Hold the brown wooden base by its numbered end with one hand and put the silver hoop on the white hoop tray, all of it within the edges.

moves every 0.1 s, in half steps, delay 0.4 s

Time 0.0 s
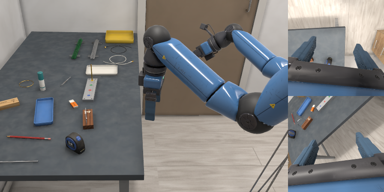C533 R549640541424563516542527587094e629613460 L511635440500600500479500402094e569601390

hold
B501499500
B504495502
B509490504
B513486505
B517481506
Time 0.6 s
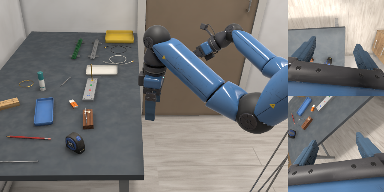C533 R549640541424563516542527587094e629613460 L511635440500600500479500402094e569601390

B521477508
B524473510
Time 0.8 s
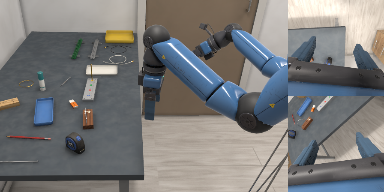C533 R548640541424563516541527587094e628613461 L510635440500600500480500402094e568601391

B527470511
B530466512
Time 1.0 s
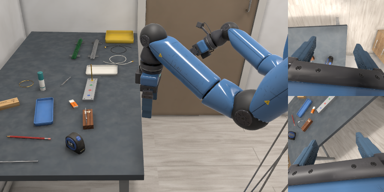C533 R544640545424563516540527587094e626613464 L508635443500600500480500402094e566601394

B533464513
B535462514
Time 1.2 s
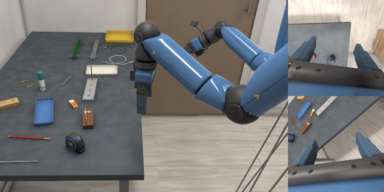C533 R538640550424563514539527588094e622613470 L503635448500600500482500402094e563601399

B536460514
B538458515
